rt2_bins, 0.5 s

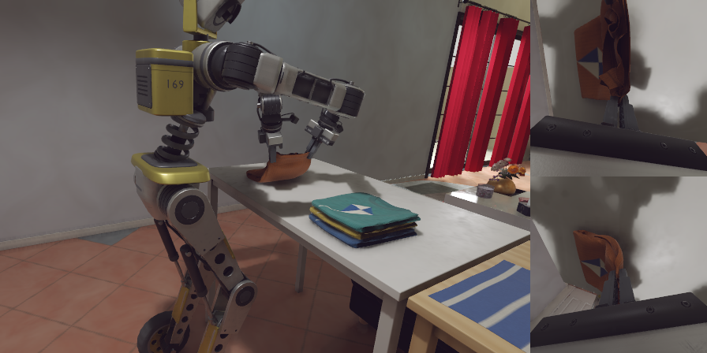R 467 -30 871, -28 30 -91, 25 -89 -37, 6. L 305 -21 869, 30 28 -91, -32 -87 -37, 6. Base. Camera -388 -944 1130, 56 78 -28, 82 -57 6

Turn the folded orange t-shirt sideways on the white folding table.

0 127 109 98 134 127 132 244 128 109 99 134 129 122 245 128 128 128
